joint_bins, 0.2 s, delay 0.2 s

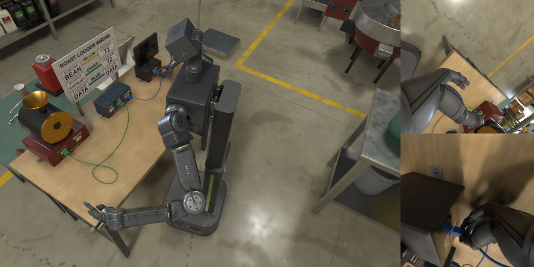R joints 24 54 -24 24 127 -78 69, 455 -532 898, 70 71 2, -3 6 -100, 8, tips 10 28 104, 19 48 105, 4 49 105, -8 36 47, -19 35 43. L joints -47 39 51 105 97 -54 125, 342 530 1022, 96 -27 0, 0 0 100, 64, tips 13 -1 104, 20 -77 105, 5 -78 105, -8 -34 55, -18 -33 50. Torso joints 839. Base. Camera -177 828 2096, 13 -60 -79, -96 -27 5

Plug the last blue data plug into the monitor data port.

133 126 127 121 126 126 125 0 128 128 128 128 128 128 128 128 128 128 128 128 128 128 128 128 128 128 128 128 128 128 202 128 128 128 128 128 128 128 128 128 128 128 128 128 128 128 128 128 128 128
